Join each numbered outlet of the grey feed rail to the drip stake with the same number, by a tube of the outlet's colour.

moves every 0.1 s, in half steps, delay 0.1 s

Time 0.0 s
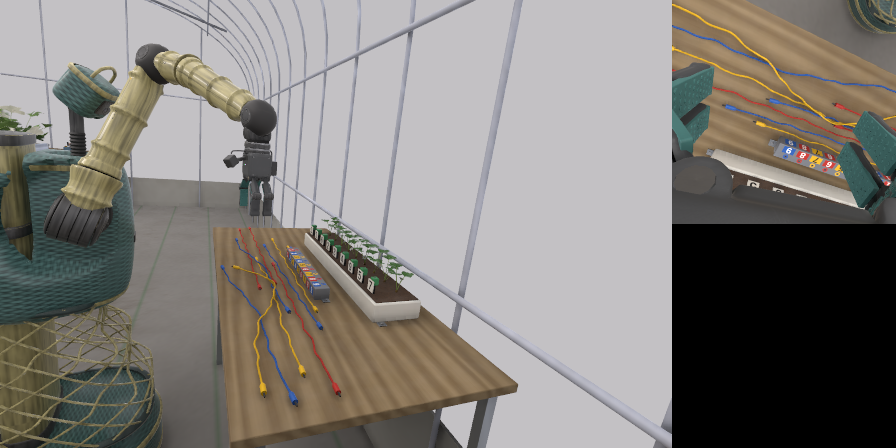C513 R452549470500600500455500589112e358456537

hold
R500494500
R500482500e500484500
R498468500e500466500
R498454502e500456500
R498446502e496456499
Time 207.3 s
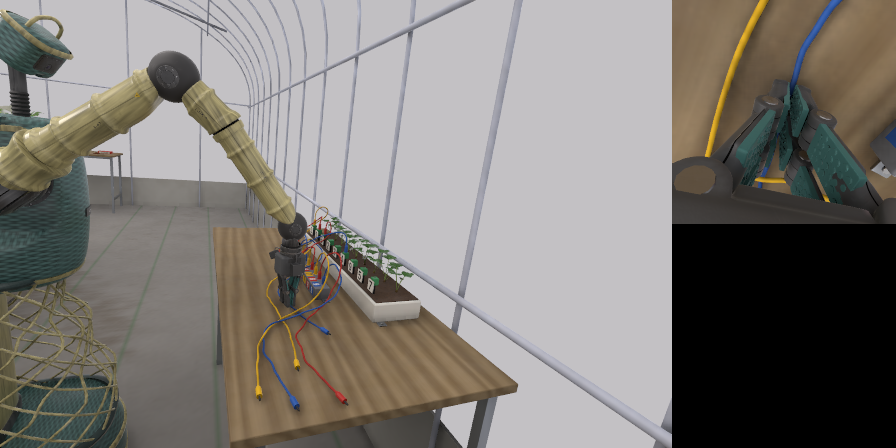C513 R475621497500600500582500557004e400472473

R490496515500502500500e496496504
R481492530500506500500
R469486547500508500500
R462482561500510500500
R457482566500512500500
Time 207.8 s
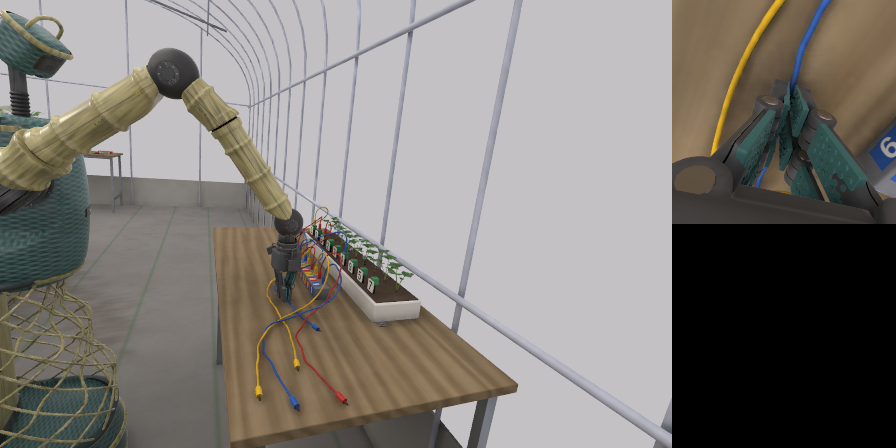C513 R469619506500600500585500552004e396468480

R459484566500512500500
R457488566500512502500e477480548
R457490566500512502500
R455492566500514500500
R455496566500514500500
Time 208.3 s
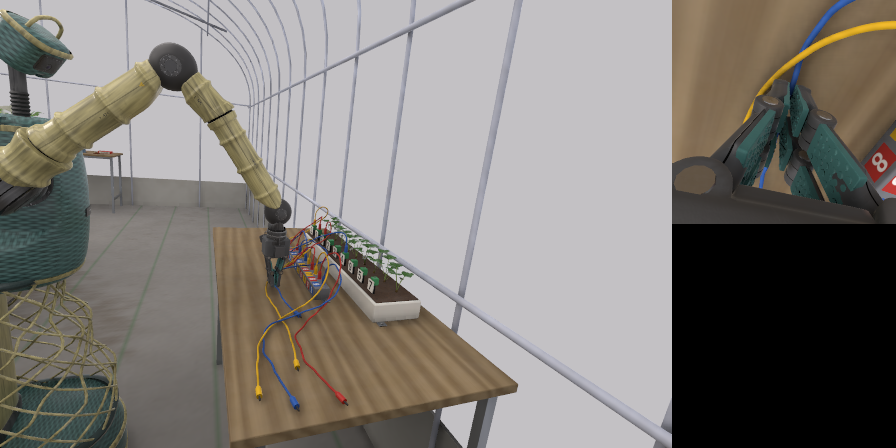C513 R457616524500600500591500541004e389463495

R455502566502512500500
R460510562502512500500
R469512549500510500500
R477512534500506502500
R488506517
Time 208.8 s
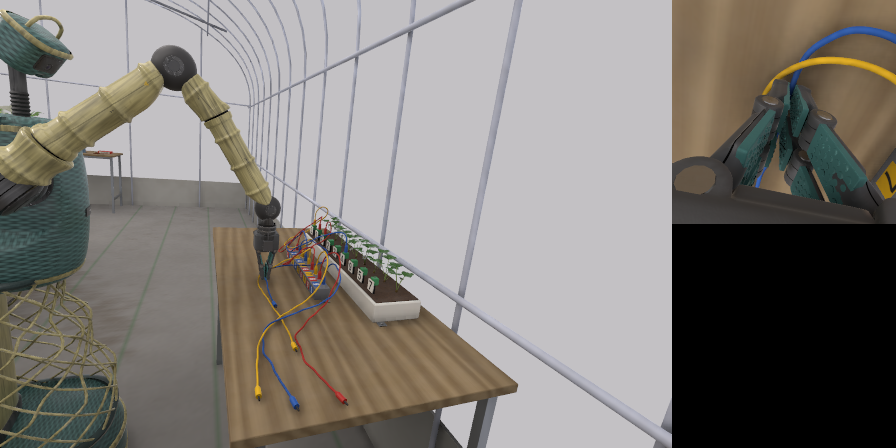C513 R448618538500600500595500532004e384462508

R496502504
hold
hold
hold
hold
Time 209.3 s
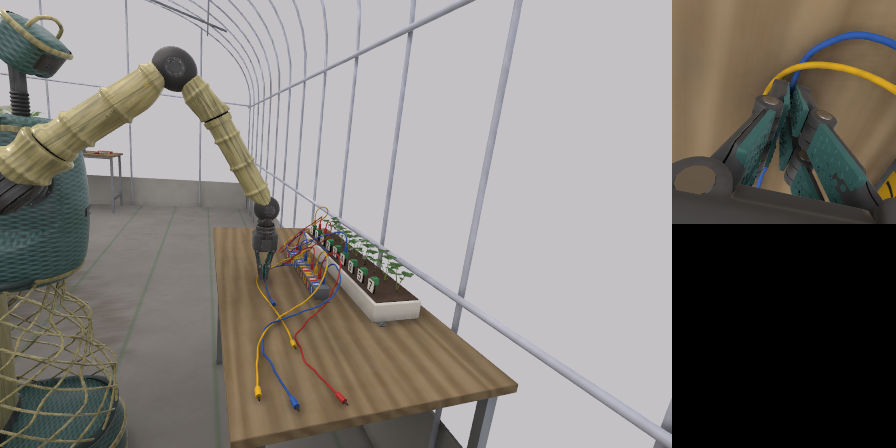C513 R447618538500600500595500532004e385462508

hold
hold
hold
R500498500500500498510
hold
hold
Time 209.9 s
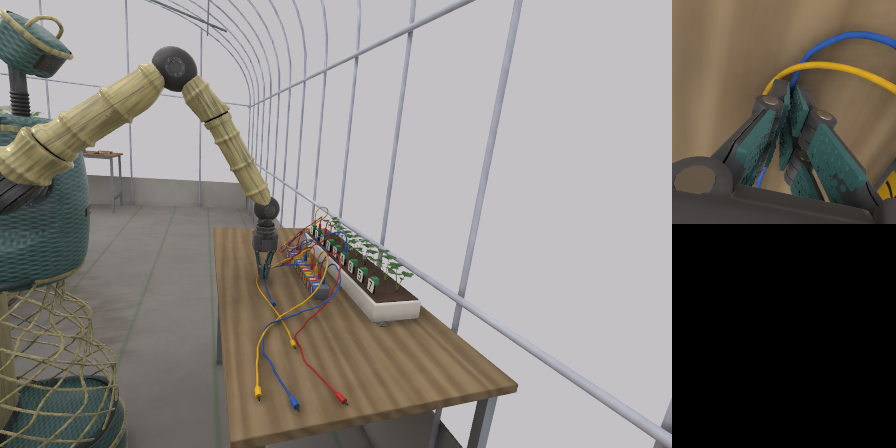C513 R447618538500600500595500532013e384462508

hold
hold
R500484496e497492486
R503464490500498500509
R511446473500496500500
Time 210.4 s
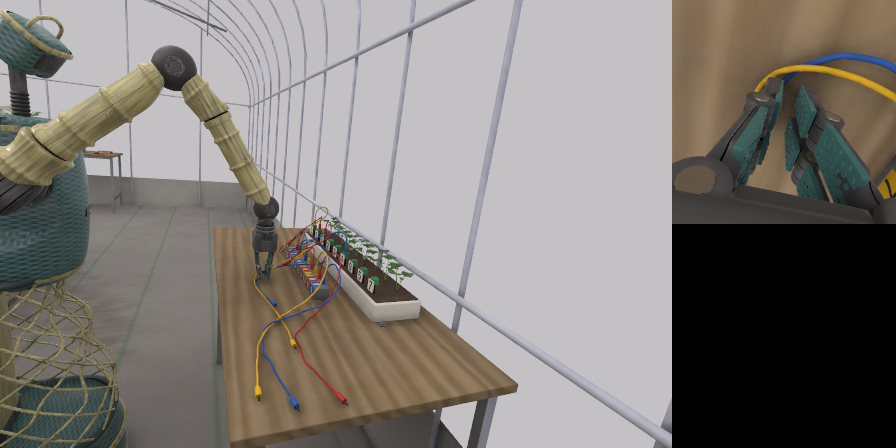C513 R448616538500600500595499532014e383460506

R517442451500496502517
R525458432500496502500
R530482419500496500507
R533498413500496500500
R533502413500494500506e521504434
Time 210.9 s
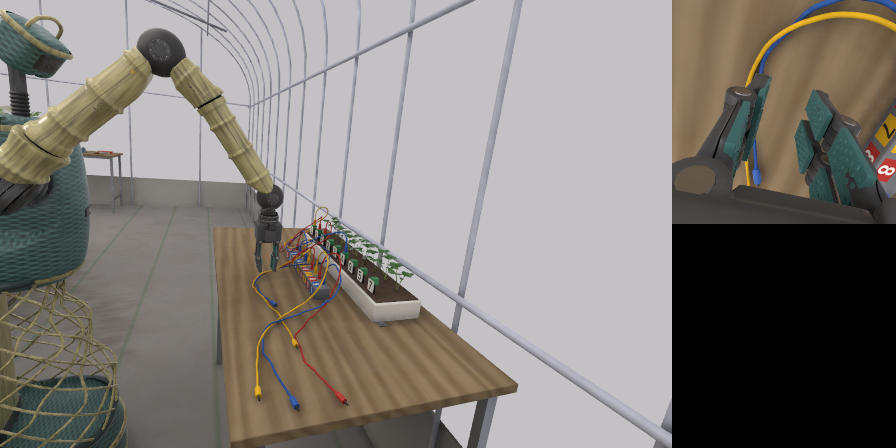C513 R454606522500600501593500536039e383455491

R531502413e519506433
R530502415498496500503e516508439
R525500432498496500500
R517500453
R508500477
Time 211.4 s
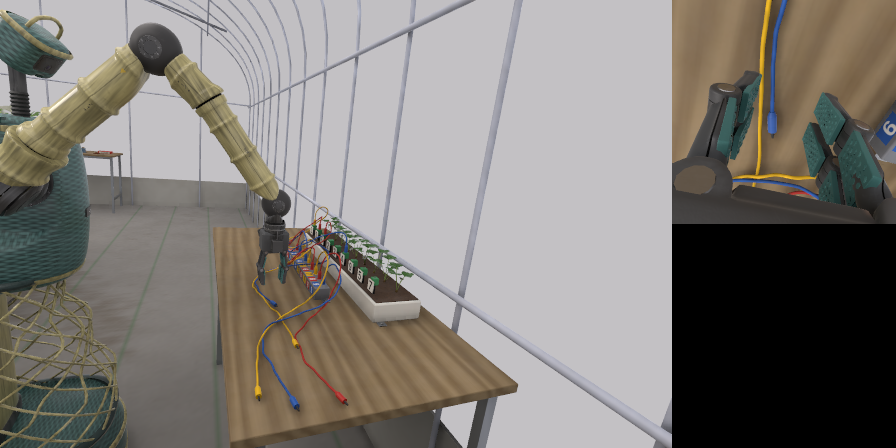C513 R461606501500600501592500540050e387457476

R503498492
hold
hold
R498510498500492500467
R498520496500484500500
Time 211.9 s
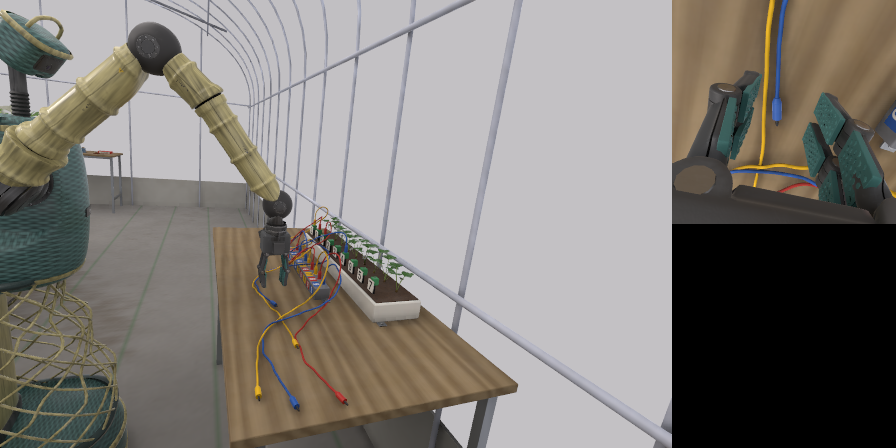C513 R462606499500600500591500540050e388457475

R499532494500478500500
R499536494500472500500
R496538496500472500500
R498534496500476500500
R498528498500486500500
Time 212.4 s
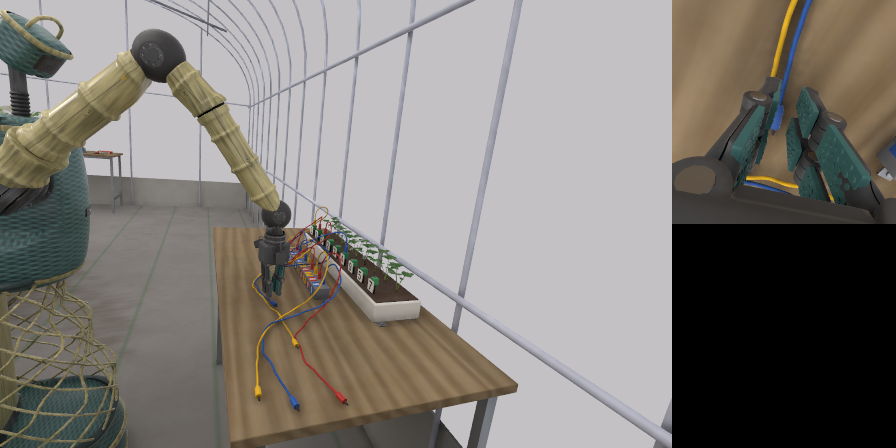C513 R462615497500600500580500560017e393463471

R498518500
R498508502
R500502502
R507500507
R513502511
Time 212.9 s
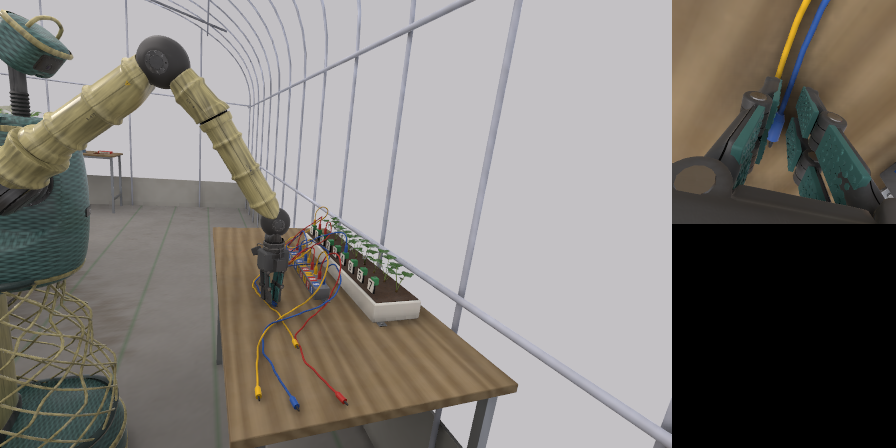C513 R462619497500600500578500563017e395465472

R513502511
R511504509
R506510505
R500516500
hold
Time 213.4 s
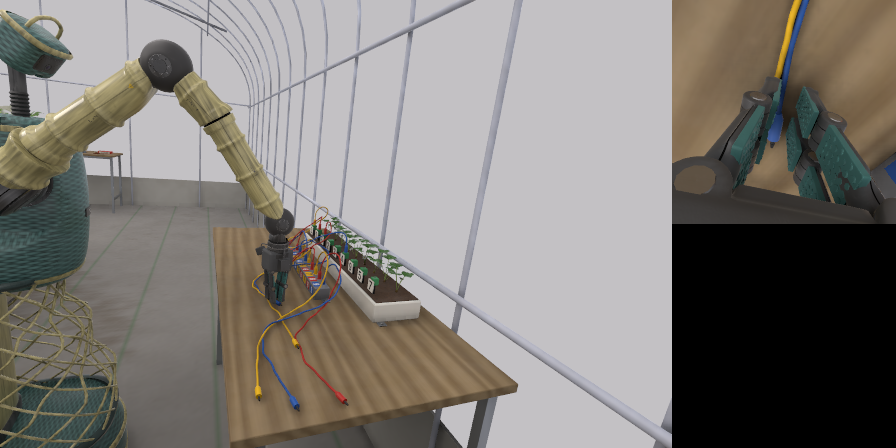C513 R464620499499600500578500563017e396467473

R498510500500500498483
hold
hold
hold
hold
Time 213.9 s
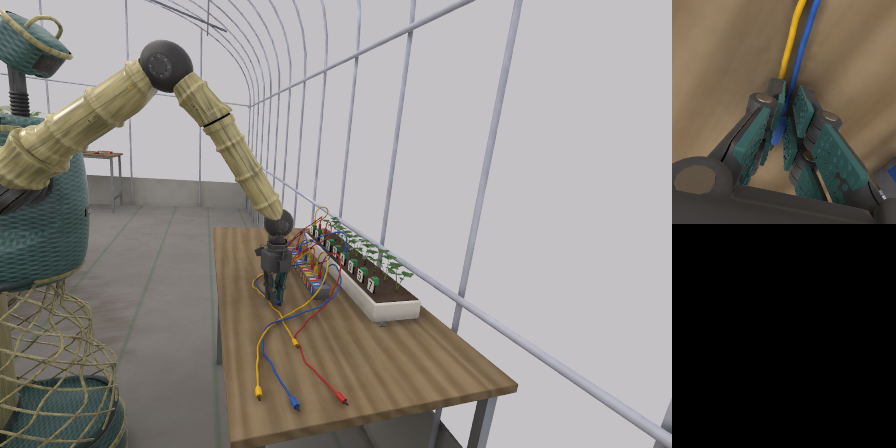C513 R464620499500600500578500563010e396467473

hold
hold
hold
R502488502502502498500e493492489
R504464504504506496500e482476476
R506436505513516493500
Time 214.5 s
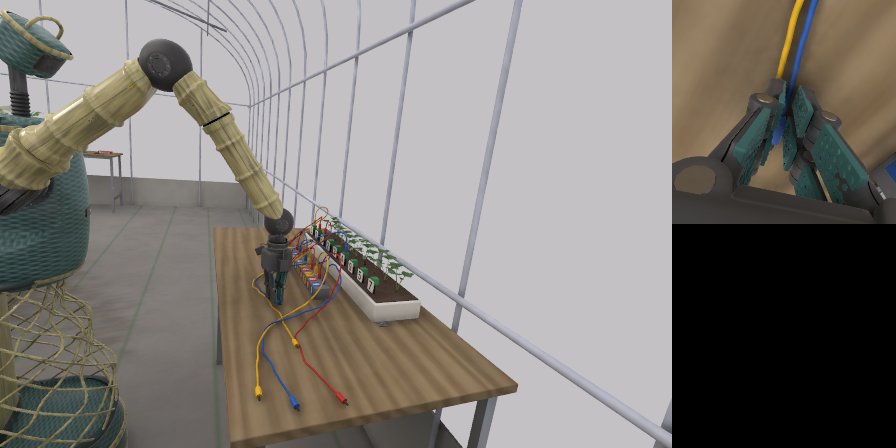C513 R465617499501600502579498562010e394464471

R506418505521524492500
R508412503525528490500
R512414505525530488500
R511420511525528488500
R510424517525528488500
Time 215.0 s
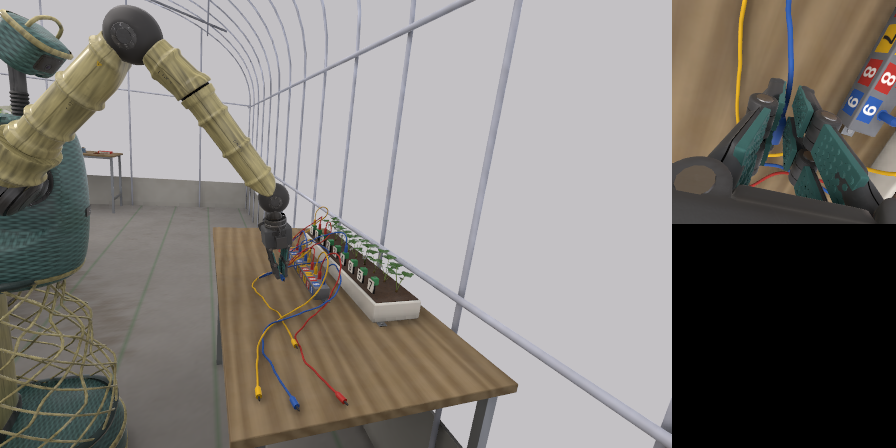C513 R467595501513597521590480538010e382453455

R514432523525528488500
R517438532525528486500
R520444542525526486500
R521448550527526487500
R522456560527526487500
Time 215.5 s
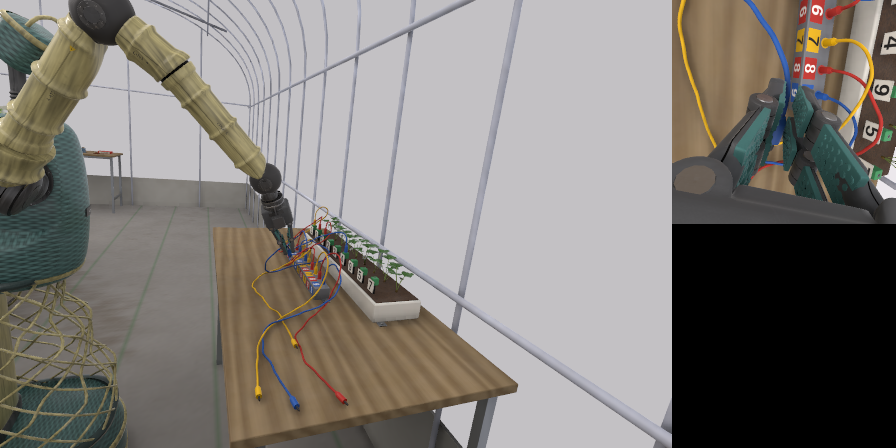C513 R472579510531587537593463507010e375448446

R525462569528526485500
R527468575528524485500
R526472581530524485500
R526476581530524485500
R524480581529522487500
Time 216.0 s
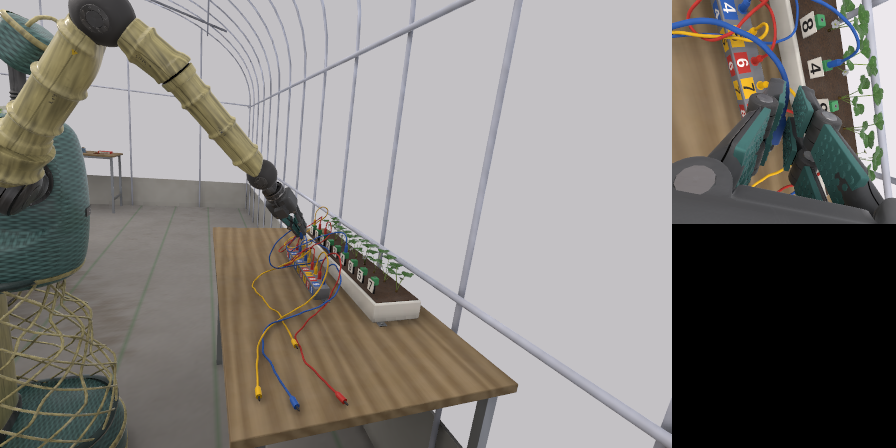C513 R479570530552571548585454476010e378450446

R520484584531522487500
R516486584532522485500e545546492
R514490584532520485500e548550499
R512494588534520485500
R509496589533520487500
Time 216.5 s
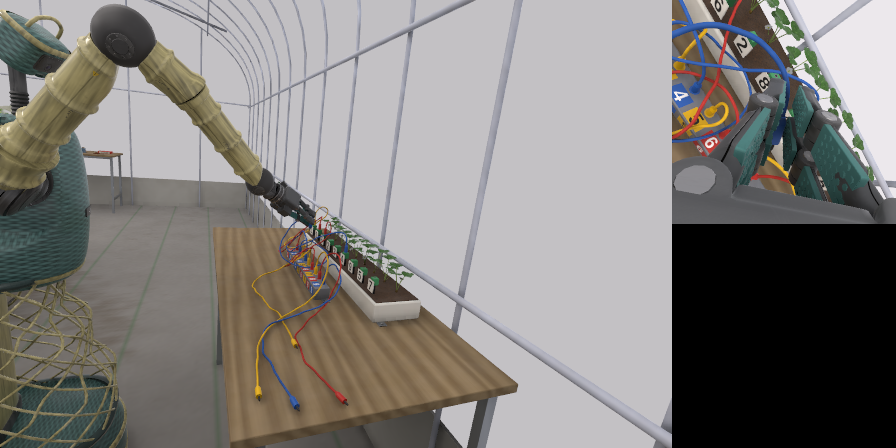C513 R483566552569549553572456447010e389461447

R508500587533520487500
R506502585533520487500e559570530
R506506583533520487500e558572542
R513512578533518487500e558578548
R521520570533518487500
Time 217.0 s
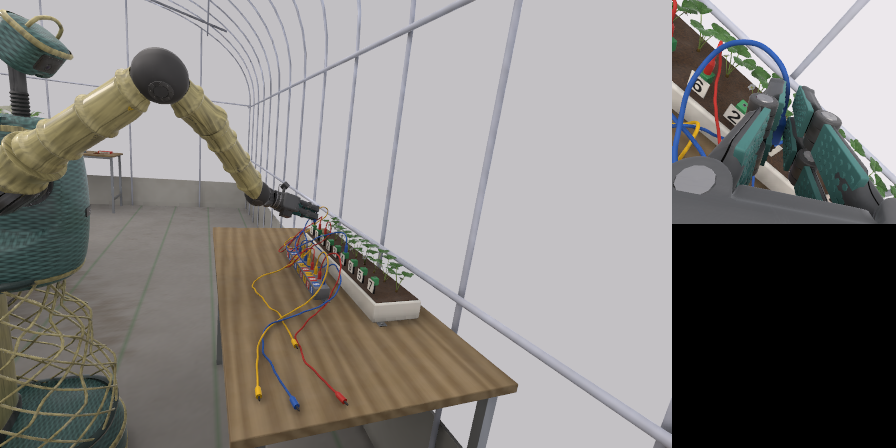C513 R486567574583526549556469423010e404478457

R533528557535518489500
R542536548535518489500
R548544539535518491500
R553550531533518491500e539596554
R546542523527514493500
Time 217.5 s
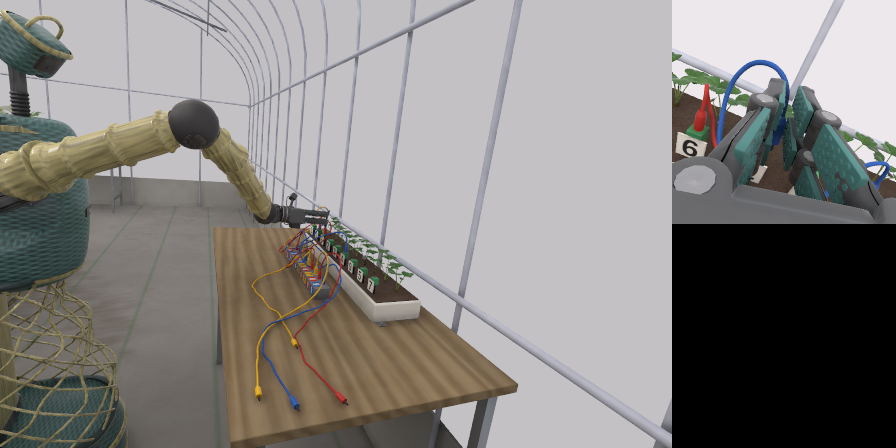C513 R497576586592505539539493408010e416503470

R530530517519510494500
R513514507
R504506502
R500500500500500500500
hold
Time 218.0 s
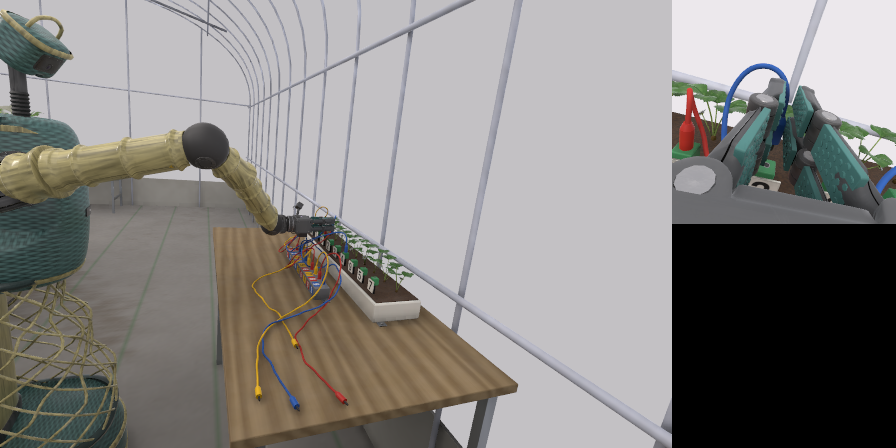C513 R502580588594500535535499406010e418511475

R500504502
R498512500
R498520498502500502500
R498522498
R500516500
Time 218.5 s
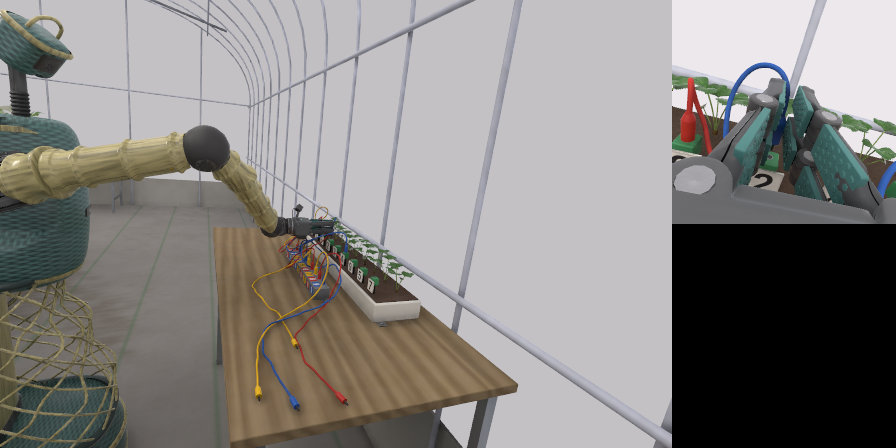C513 R502584588594500535535501406010e419513475

R502510502
R504508502
R502510502
R502510502500500502500
R502510502
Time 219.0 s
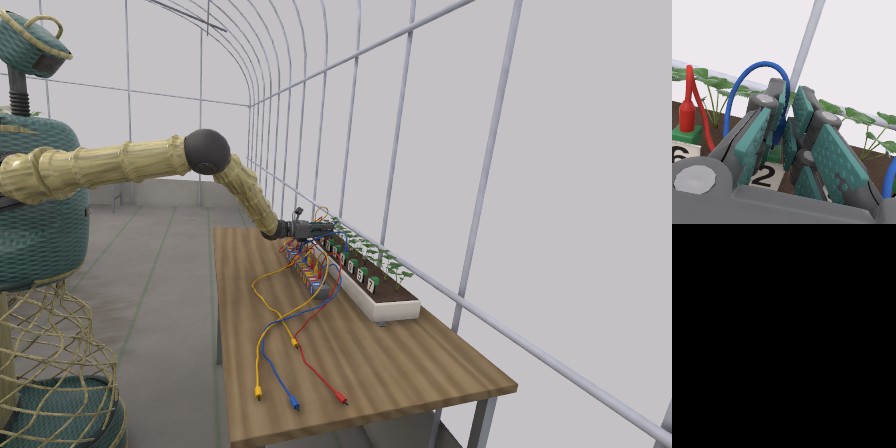C513 R502586588594501534534500406010e419514476

hold
hold
R500512500501500494500
R496518500503500488500
R498524500
R500530502500500500500
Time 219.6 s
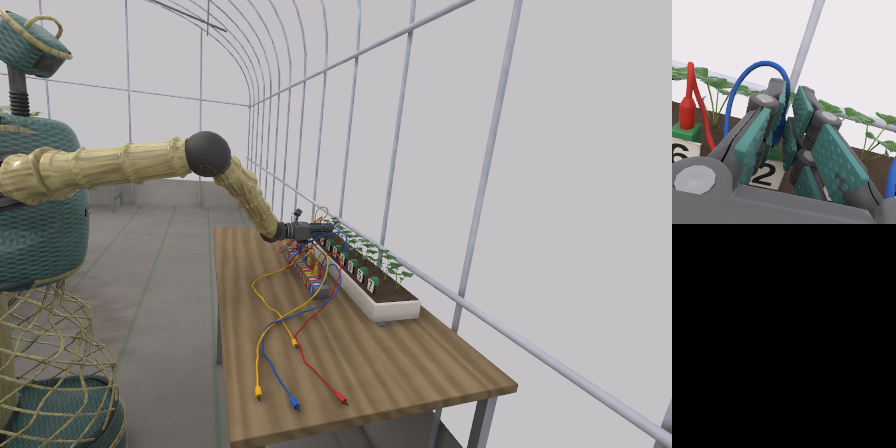C513 R501587588594495534534500406010e420517477

R502534502497500506500
R504538502
R504538502
R502532502497498506500
hold
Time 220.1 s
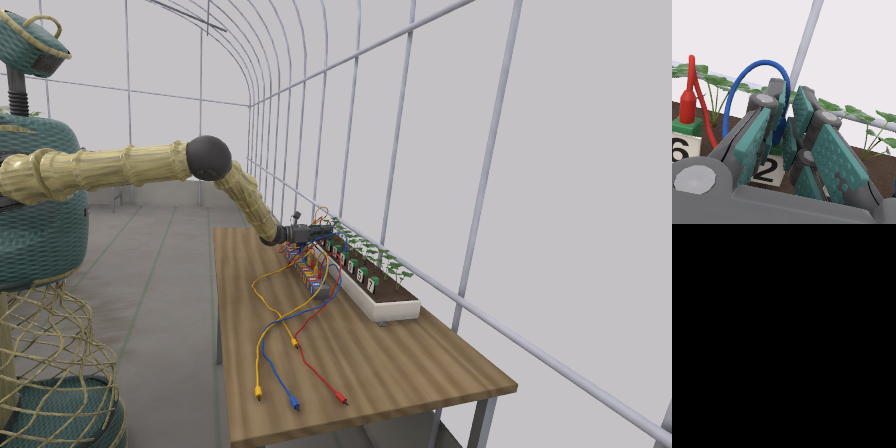C513 R501588588594494534534500406010e420519477

hold
R502520502498498504500
R500510502500498502500
R500502500500500500500
R498496502500500498500
R498494502
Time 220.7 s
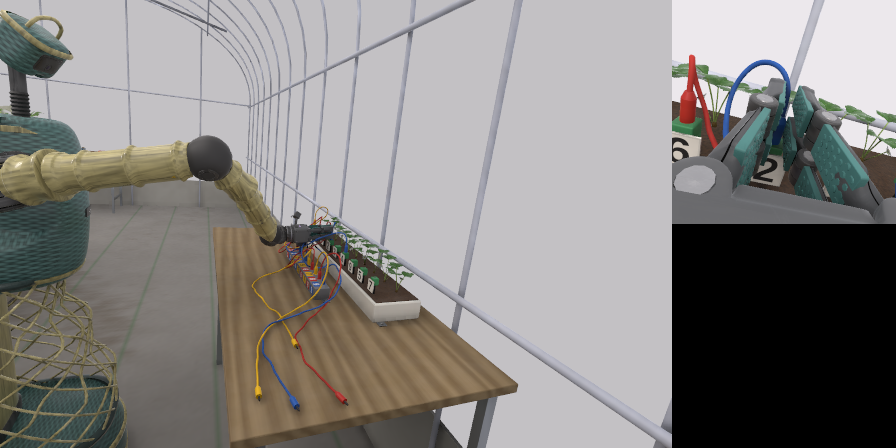C513 R501588588594494534534500406010e420518477

hold
hold
R498494502500498498513
hold
R498496500
hold
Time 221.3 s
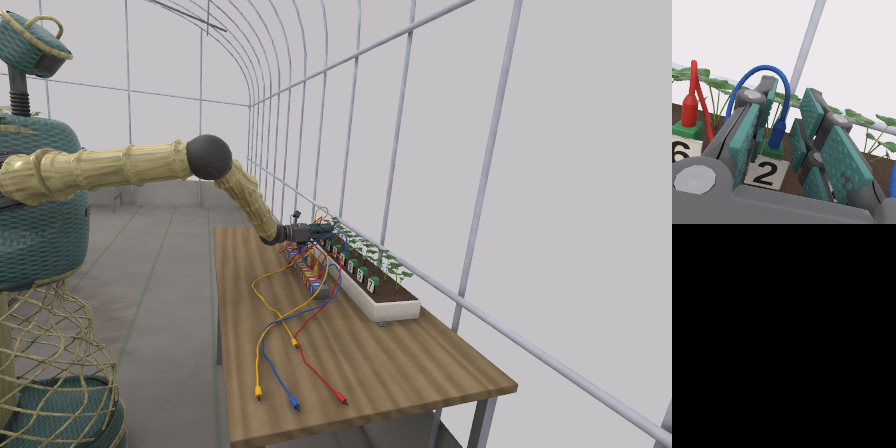C513 R501587588594494535535499406023e420518476

R490500495
R469494489e497486492
R448476481496498500500e491460473
R432450477488490503503e482432454
R427436469481484506504e472410433
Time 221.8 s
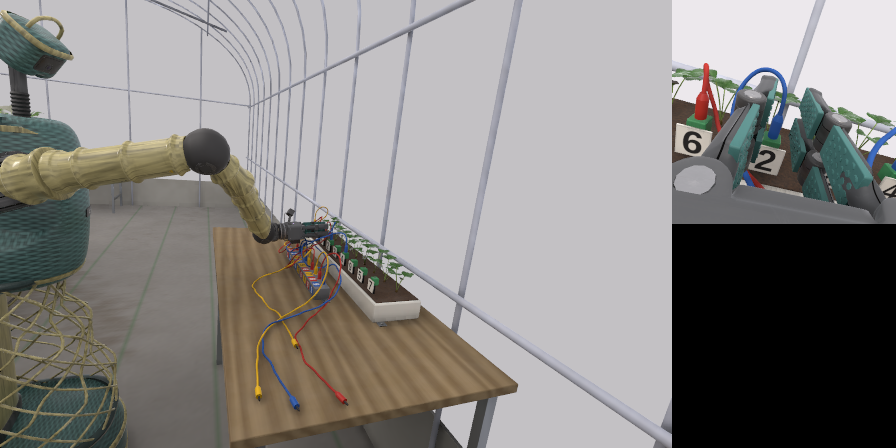C513 R491582584592496538538496407025e418510470

R424436456477482508500e464404420
R425446444475482508500e456408411
R428458435475482508500e451416405
R435468423475480508504e448426398
R444474414473480509500
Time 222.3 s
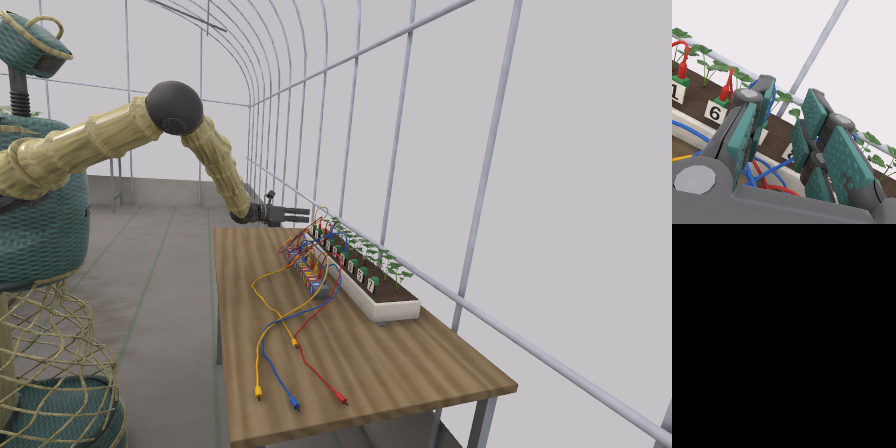C513 R472569569585511552553480418031e407487447

R461482404473480509500
R482492396473478509500
R503500392473480509503e434470389
R518506393475480510500e437478403
R526508396475482508500e442486414
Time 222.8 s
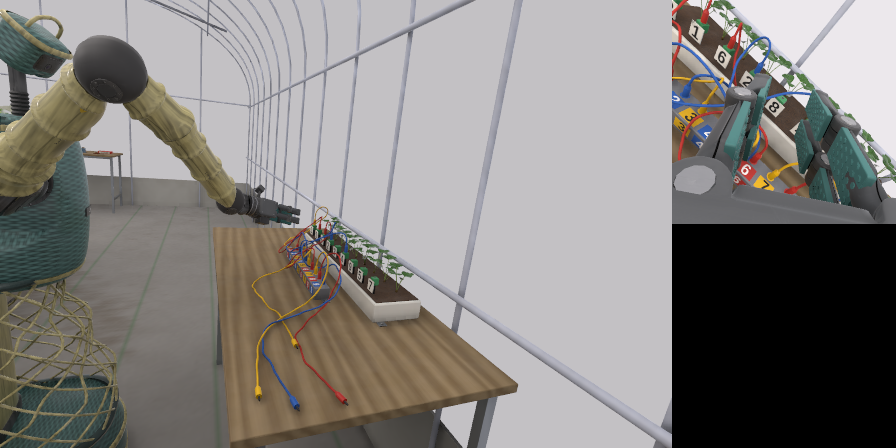C513 R469567542572531562569467436034e391477417

R528508394475482508500e445490424
R528508394477482508504e448490435
R530508396477482508500e453492445
R530510398475482508500e458494452
R528508396475482508500
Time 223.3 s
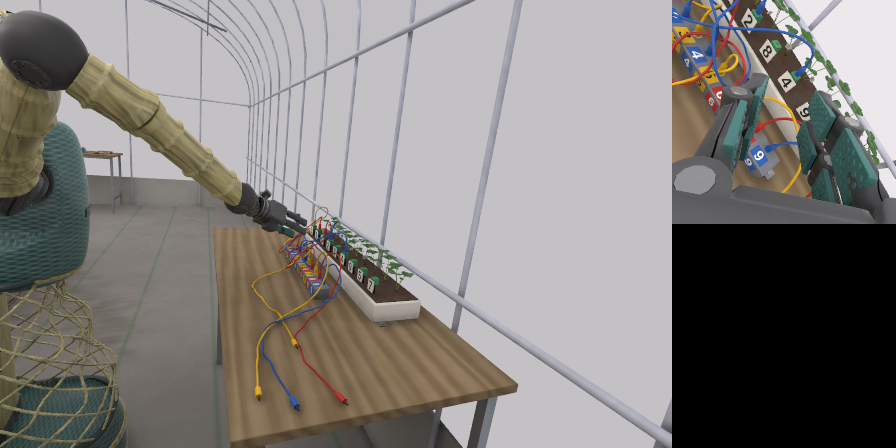C513 R476570514559549565581460457038e378477399

R528508396475484508504
R528508396475484508500
R530508398475482508500
R530508398475482508500
R530508396475484508503
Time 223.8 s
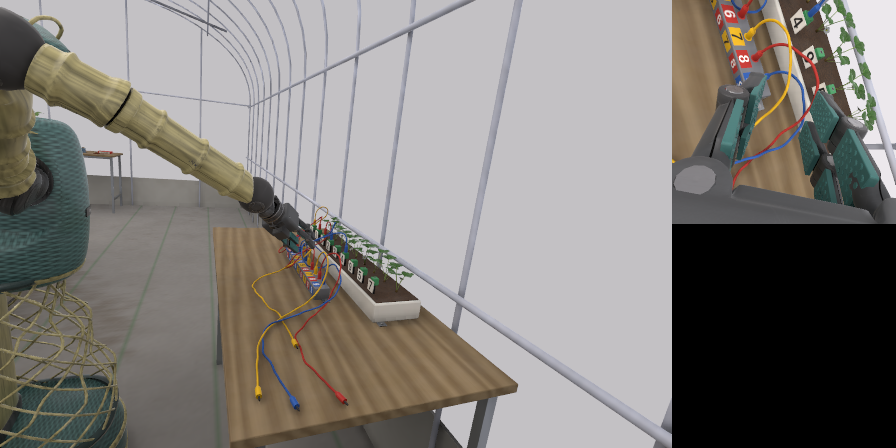C513 R484573486544566561589459480042e371479389

R530506398475484508500
R528506398475482508500
R528508398475482508500e508512497
R530508398475482508504e512514501
R532508399475482508500e517510508
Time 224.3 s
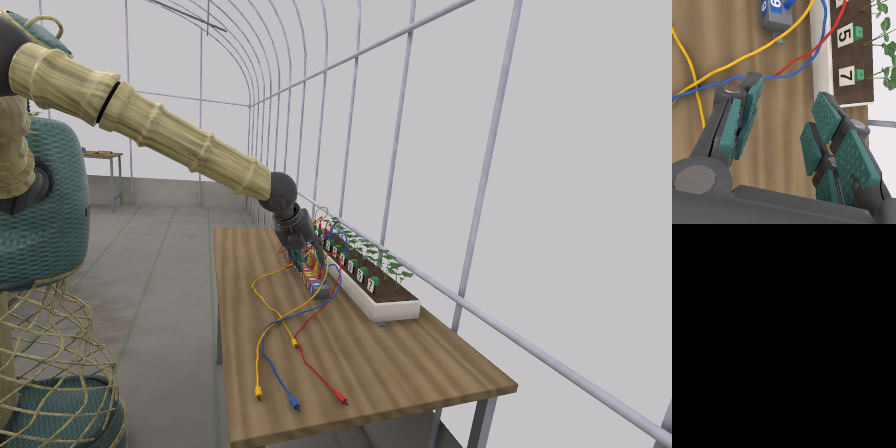C513 R492575457530581551593463504049e371483387

R530508398475482508500e521510512
R530508398475482506500e525510516
R530508398475482506504e528512521
R532508399475484508500e532512523
R532516401473482507500e539518528
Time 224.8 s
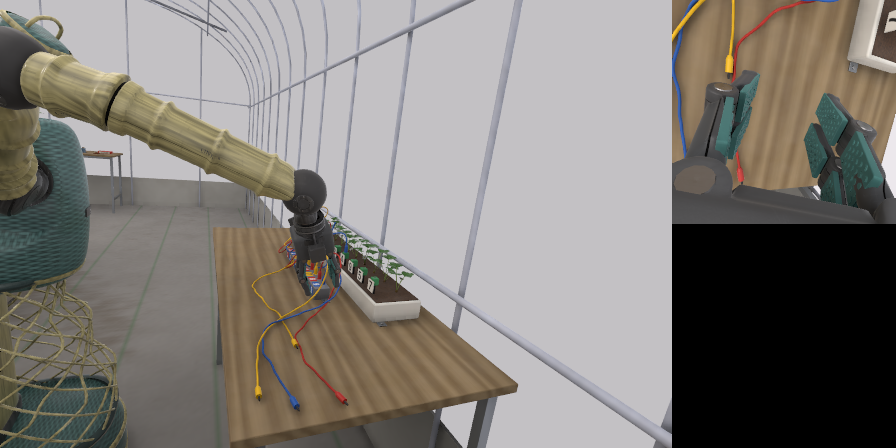C513 R500577429516592536593473527053e377487390

R533528405471480507500
R535546413471480507504
R535562425471478507500
R532578439471478507500
R531590455471480507500
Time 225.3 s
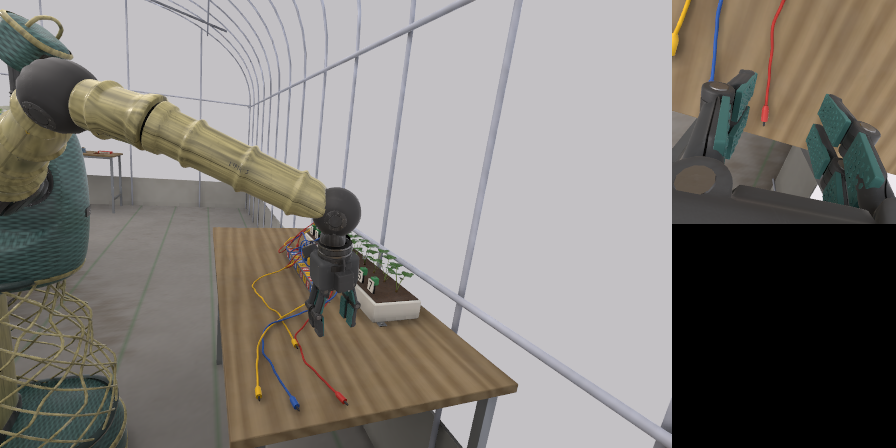C513 R508591406504599514587490549057e392496401

R525584470475482506503e552552543
R520566484482486502500
R511540493488492499500
R504514502
R499502506498500500500
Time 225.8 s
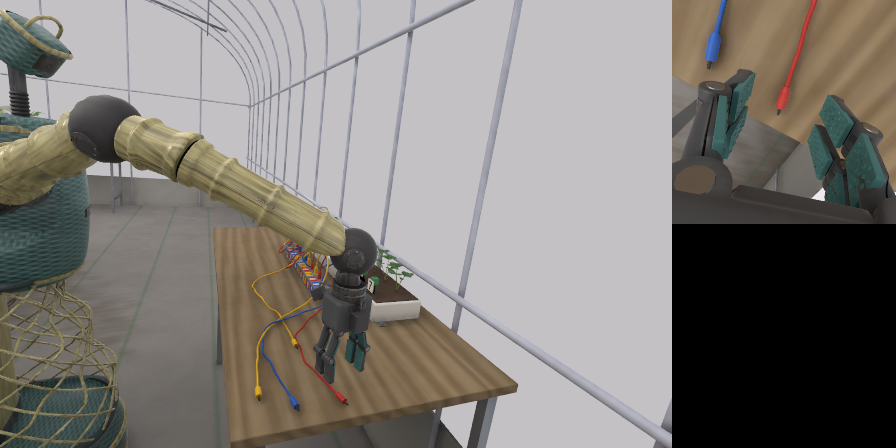C513 R513606400500600501581500558060e400504408

hold
hold
R497512508500500498460
R495530510
R493550513
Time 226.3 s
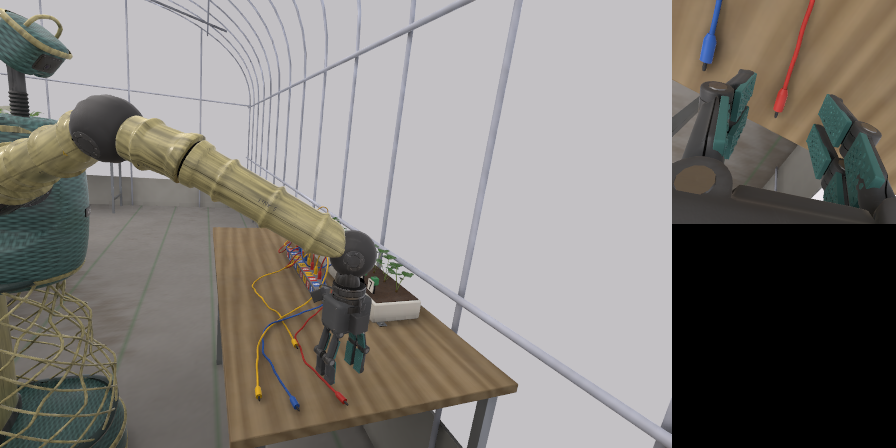C513 R512609401500600501581499558039e401505409

R493558513498502500500
R495550508
R498534502
R500520498
R500514498
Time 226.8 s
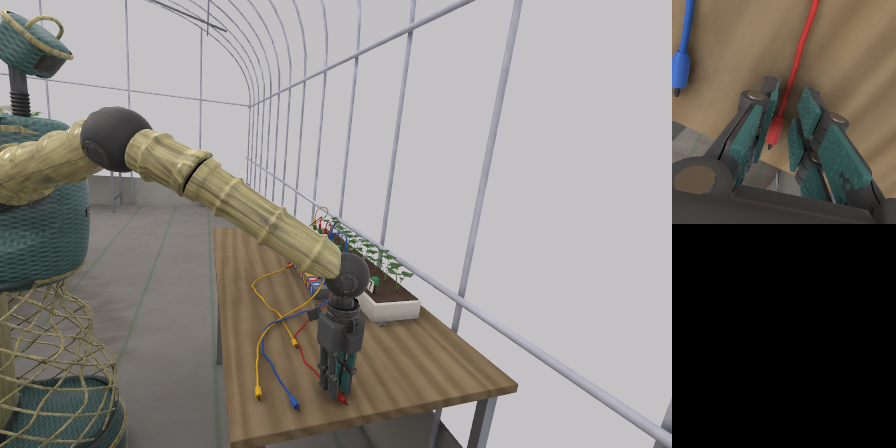C513 R511620403500600500582500558020e403510410

R500506500
hold
R500502502500500500480
hold
hold
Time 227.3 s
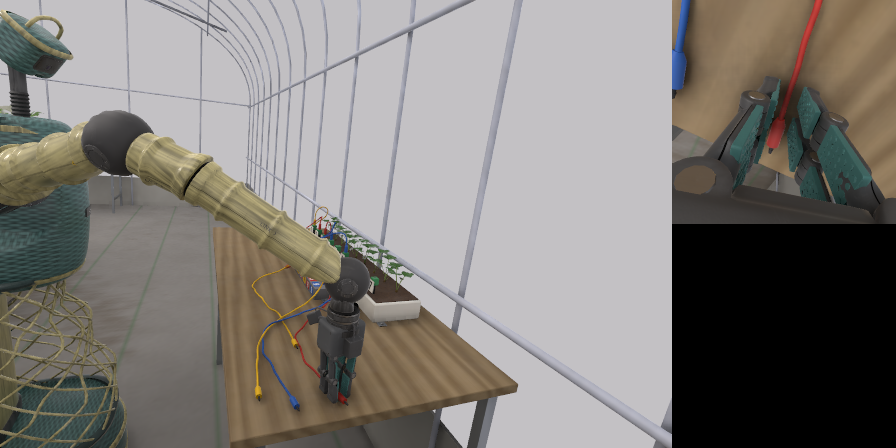C513 R512621403500600500582500558011e404510410

hold
hold
hold
R499478506502502498500
R499452512506506497500e484476482
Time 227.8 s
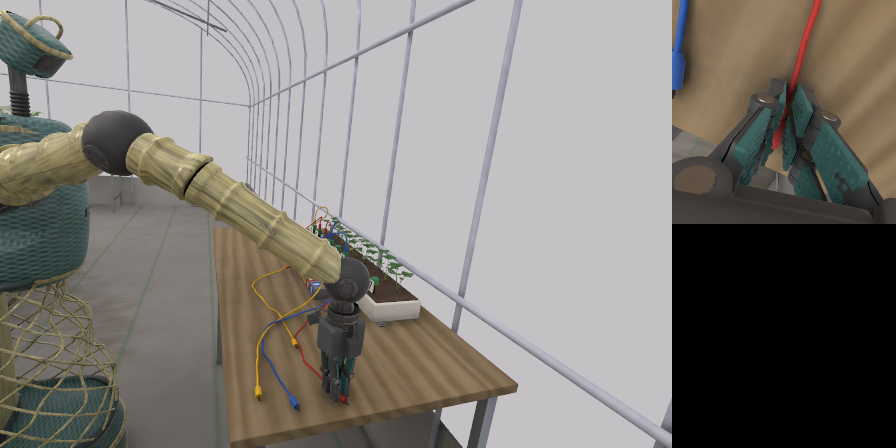C513 R512620403500600500582499557010e403509410

R497420526515510495500e472464473
R496402540521516494500e463456468
R497396554525520492500e459454466
R492402564527522493500e459458466
R486414577527522493500e459462468
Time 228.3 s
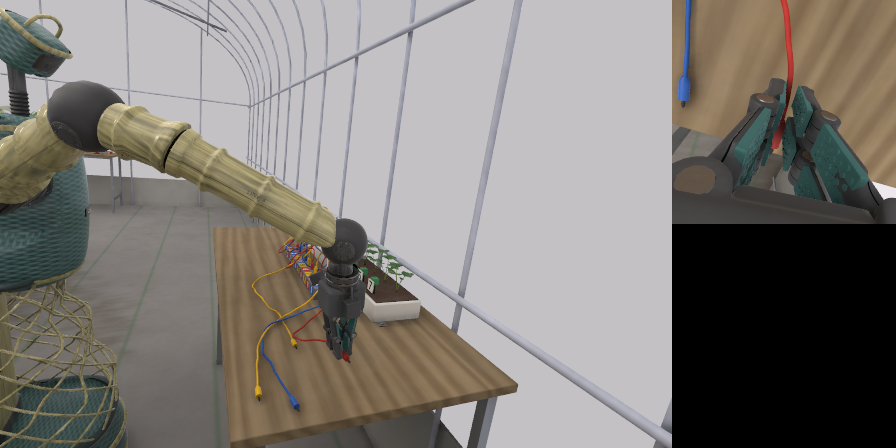C513 R511597414508598518589485542010e393497402

R481426589527522493500
R476442598525520492500
R474454604523518492500
R474462606523518494500e470482479
R474466606525518494500
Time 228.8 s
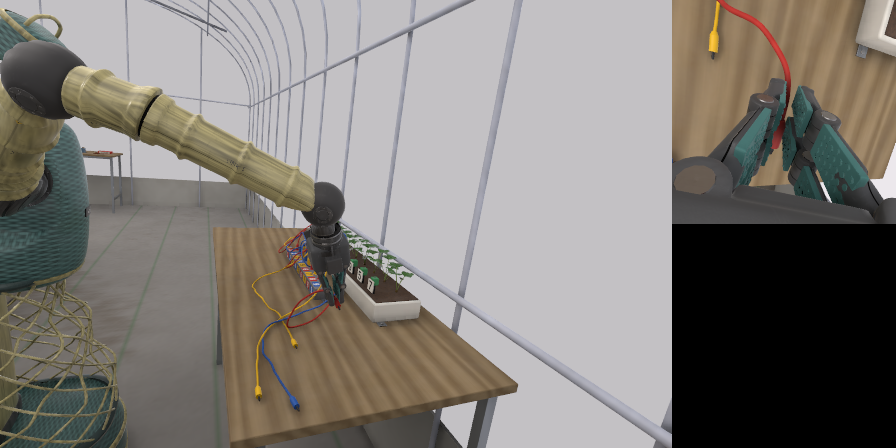C513 R505581440520591536594471520010e383486397

R472470604525518492500
R474470602525518492500
R474472600525518492500
R474474600525518492500e482484494
R474474604525520492500e486484499
